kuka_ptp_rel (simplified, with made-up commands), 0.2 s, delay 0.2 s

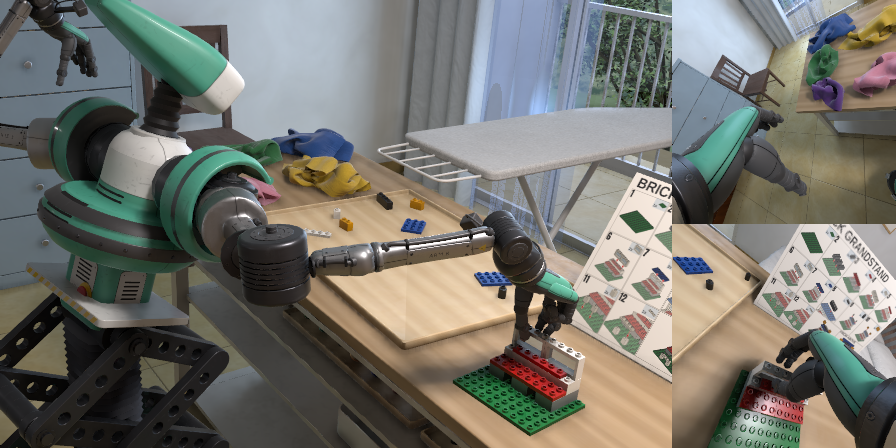R joints 96 120 -75 90 109 -58 -17, 365 -677 86, 5 3 -100, 97 -25 4, 24, tips 15 27 125, 24 66 126, 6 66 125, -10 41 64, -22 39 58. L joints 115 132 -32 123 111 -110 21, 196 471 289, -2 0 -100, -90 -43 2, 96, tips 15 12 123, 21 -106 124, 4 -106 125, -13 -107 122, -28 -104 102. Torso joints 113. Base. Camera -658 -1230 719, 66 65 -39, 72 -70 5

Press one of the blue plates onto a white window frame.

R: PTP_REL {A1 -0.28, A2 -0.26, A3 2.03, A4 -0.60, A5 -0.11, A6 -1.79, A7 0.32}
